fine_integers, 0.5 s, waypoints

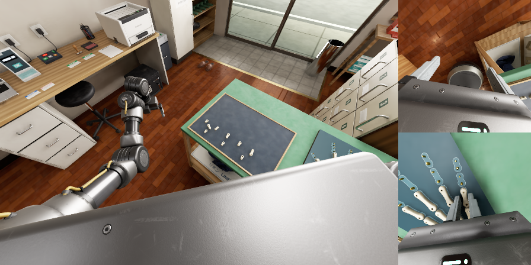R 73 -789 41, 0 0 -100, -95 -30 0, 18. L 614 154 70, 0 0 -100, 0 -100 0, 110. Base. Camera 116 -14 661, 50 -10 -86, -20 -98 0
7350,-78890,4062,25315,-18594,38,1834,61359,15395,7039,-31409,-5,4,11000,0,0,0

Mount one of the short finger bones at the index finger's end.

10791,-74306,6967,25302,-18602,30,2934,61378,15424,7029,-31415,-5,2,11000,-1,-3,0
